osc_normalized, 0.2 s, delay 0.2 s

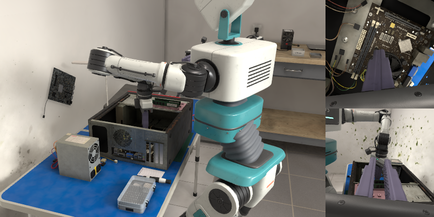R 445 -224 354, -23 97 0, 97 23 0, 16. L 383 129 98, 0 -1 -100, -82 58 0, 0. Base. Camera -555 1032 739, 63 -68 -38, -73 -68 1

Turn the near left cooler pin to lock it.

[0.000, 0.000, 0.000, 0.000, 0.000, 0.000, 0.75, -0.023, 0.047, 0.007, -0.002, -0.003, 0.573, 0.99, 0.000, 0.000, 0.000]
